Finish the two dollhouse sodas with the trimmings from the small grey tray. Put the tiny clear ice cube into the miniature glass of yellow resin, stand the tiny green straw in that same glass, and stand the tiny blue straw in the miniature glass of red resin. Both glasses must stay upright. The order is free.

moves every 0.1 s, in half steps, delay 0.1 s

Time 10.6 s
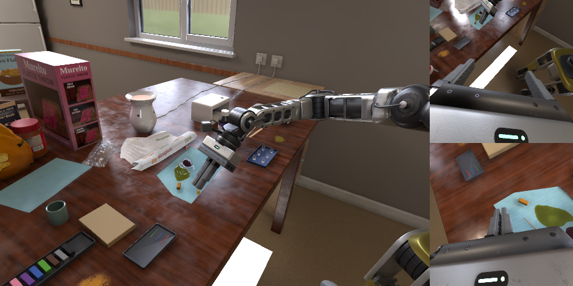C527 R494605385448573456435500576003e587563442 L541551282493562578599512499110e595561212

hold
hold
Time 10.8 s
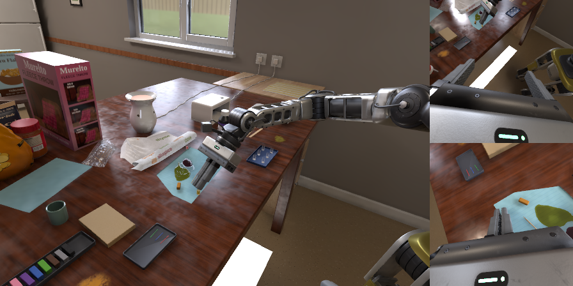C527 R495605384448573456435500576003e587563442 L541551282493562578599512499110e595561212

R500500500500500500510
R500500500500500500507
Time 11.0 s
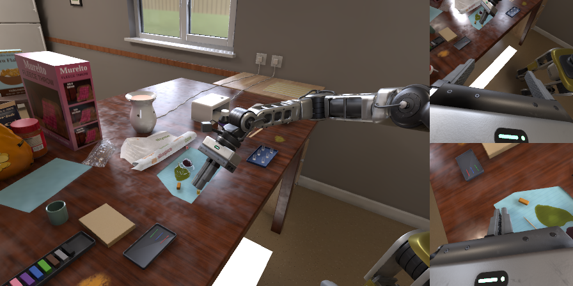C527 R495605384448573456435500576013e587563442 L541551282493562578599512499110e595561212

hold
hold
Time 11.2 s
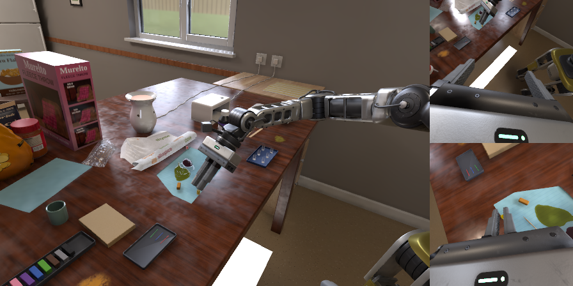C527 R495605384448573456435500576010e587563442 L541551282493562578599512499110e595561212

hold
hold
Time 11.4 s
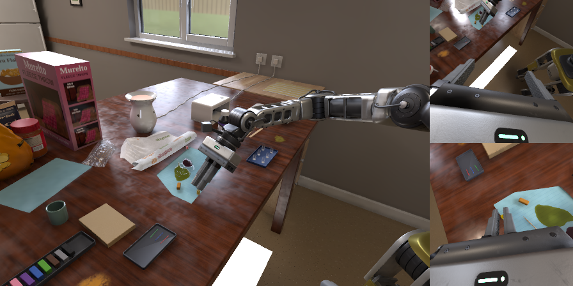C527 R495605384448573456435500576010e587563442 L541551282493562578599512499110e595561212

R500496500
R498490500
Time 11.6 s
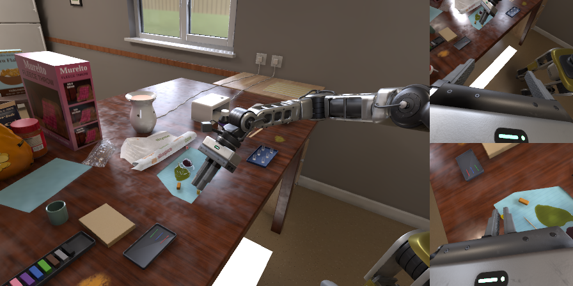C527 R495605384448573456435500576010e587563442 L541551282493562578599512499110e595561212

R495478493500498500500
R492472485498494502500
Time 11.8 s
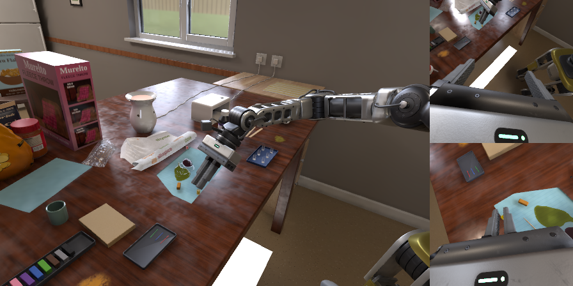C527 R494603384448573456435500576010e586563442 L541551282493562578599512499110e595561212

R484472471495488503500
R474474458495484503497
